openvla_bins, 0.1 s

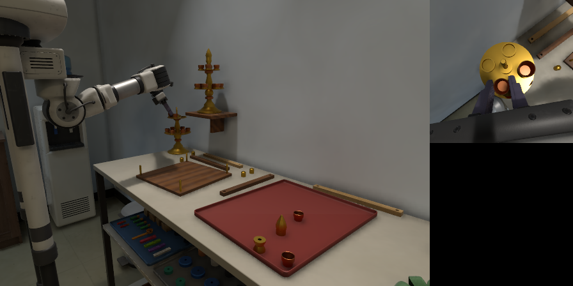R -240 -163 1465, 49 81 32, 26 22 -94, 27. Base. Camera 387, -1 -97 -22

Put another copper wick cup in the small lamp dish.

128 128 128 128 128 128 96 128 128 128
